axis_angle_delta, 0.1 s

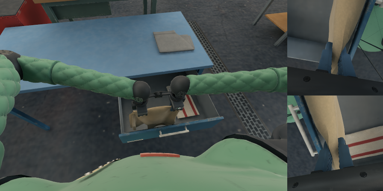R 431 -228 833, 0 0 -100, 100 -1 0, 13. L 433 -55 833, 0 0 -100, -100 1 0, 12. Base. Head -10 58. Camera 130 -16 1506, 52 -9 -85, -17 -98 0

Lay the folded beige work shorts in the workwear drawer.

right position: -0.2 0.0 -2.5; rotation: 0.01 -1.00 -0.01 0.2; gripper: 0.6
left position: -0.2 0.1 -2.5; rotation: 0.06 -0.99 -0.10 0.2; gripper: 0.7
base: 0.0 0.0 0.0
